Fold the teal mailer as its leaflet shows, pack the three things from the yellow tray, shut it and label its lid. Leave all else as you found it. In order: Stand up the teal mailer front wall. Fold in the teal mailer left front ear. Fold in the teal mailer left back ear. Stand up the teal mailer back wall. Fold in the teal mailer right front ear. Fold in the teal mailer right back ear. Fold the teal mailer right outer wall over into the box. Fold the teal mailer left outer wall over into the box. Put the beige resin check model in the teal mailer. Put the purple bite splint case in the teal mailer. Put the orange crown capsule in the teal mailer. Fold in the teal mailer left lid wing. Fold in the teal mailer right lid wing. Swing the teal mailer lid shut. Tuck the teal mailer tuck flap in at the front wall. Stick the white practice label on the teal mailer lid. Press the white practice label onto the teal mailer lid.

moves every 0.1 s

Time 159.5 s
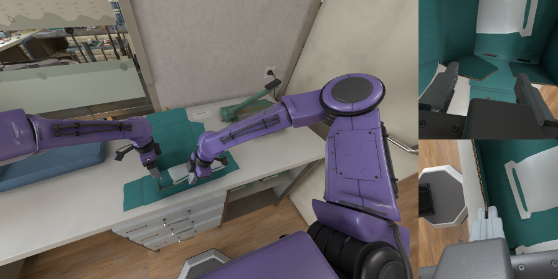C546 R481635322464593488464498593003e572541320 L443629335501600499537498407079e416529270

L508507477495500498500
L507510478
L506512481498500499500
L503513487500500500500
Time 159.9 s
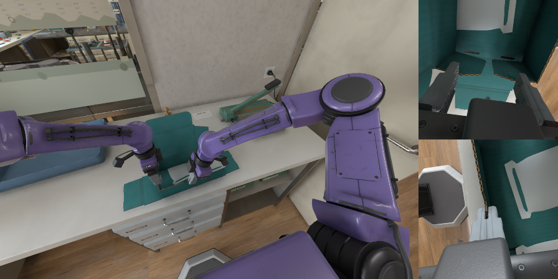C546 R481635322464593488464498593003e572541320 L446630327502600497537496407078e416526268

L501513493501500501500
L499512498501500501500
hold
hold
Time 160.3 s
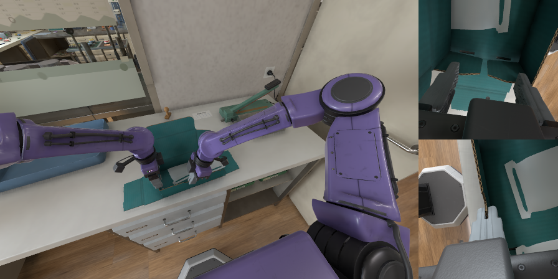C546 R481635323464593488464498593003e571541320 L447631326501600500537500407078e417525267

hold
R499505503499503499540
R499503503499502499540
R500500503500500499540 L498510502
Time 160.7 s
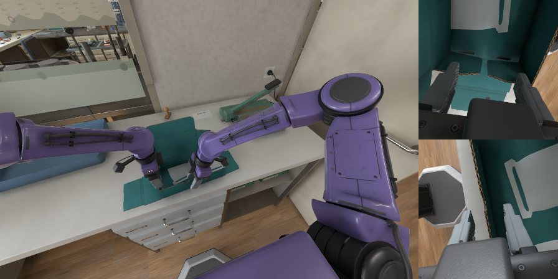C546 R481636322464593488465499594042e571541320 L447631325501600500537499407078e417524267

R505495504500498499518
R521497509501497496500e518503496
R537501517502498493500 L498510501
R550505522503499490500
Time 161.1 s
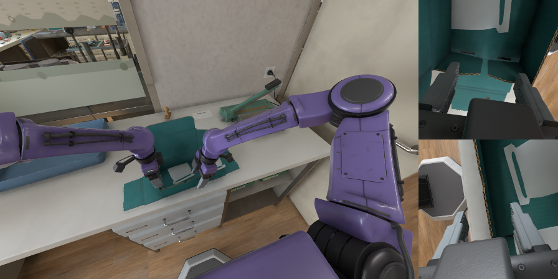C546 R489635325469594489463499593060e576541319 L447631326501600500537500407078e417524267

R555506524503500489500
R556506524503500488500
R553506526503501488500
R535505531502500491500e512502495
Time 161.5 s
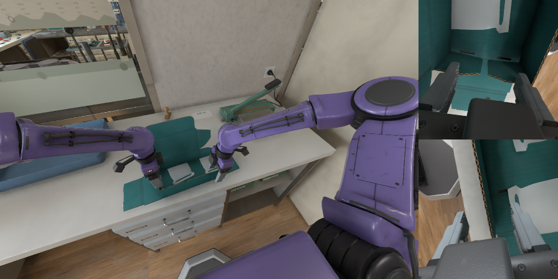C546 R507636333481598493463500593060e585540315 L447631326501600500537500407078e417524267

R513503537e498506505
R487501542e479508515
R469501541e465506519
R457501527e458504518
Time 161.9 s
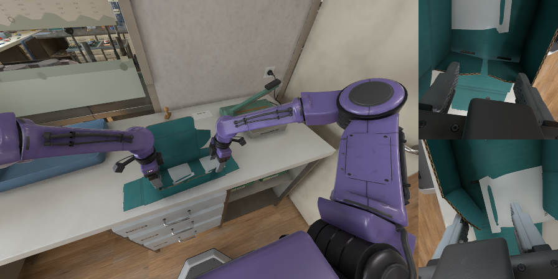C546 R504636345484598492462501593061e581542318 L446631326500600500537500407078e417524267

R452501507501501500480e459500513
R458501481501501500500
R467501461501501500460
R479501453500500500460
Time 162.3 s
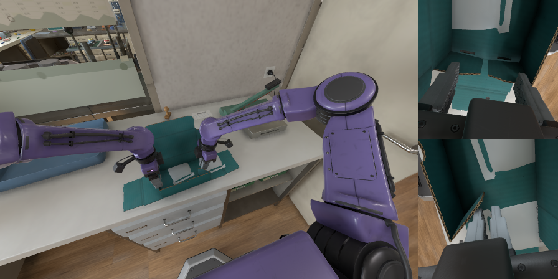C546 R492636341484599493463500593011e569540320 L447631326501600500537500407078e417524267

R487501456
R493501471
R496501488
R494500513
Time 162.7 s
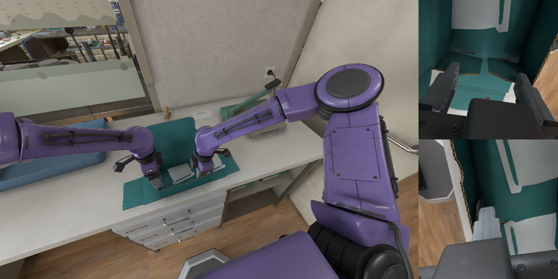C546 R489636329484599494463500593000e566536319 L447630325501600499537499407078e417524267

R494498533498500502500
R507499551495500510500
R528501558492500519500e562546506
R551503556489500526500e586559496
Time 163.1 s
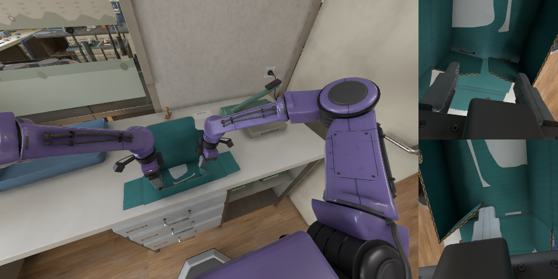C546 R493635344472595488463501593000e574543321 L447631326501600500537500407078e418524267

R564504549488500529500
R567504543488501530500
R562504541489501528500
R543503548492500522500
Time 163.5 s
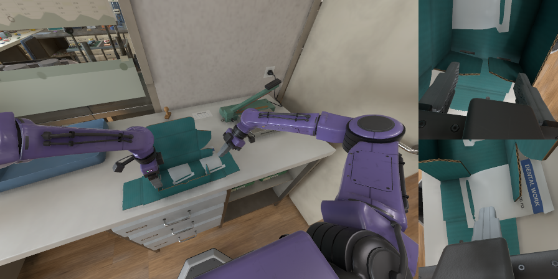C546 R514636358443578476463501593000e598562315 L446631326500600500537500407078e417524267

R520504555494500516500
R489504554497500509500
R465505544
R444504518
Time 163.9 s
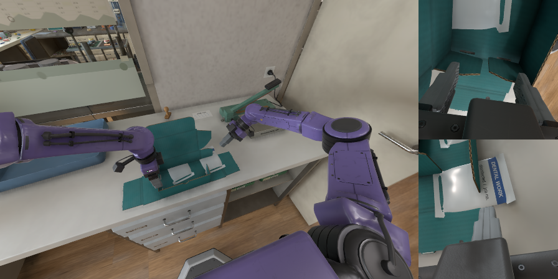C546 R512637374434570473463500593000e591569321 L447631325500600500537500407078e417524267

R437504492
R456503471
R484501460502501499500e522492489
R502501456508507498500
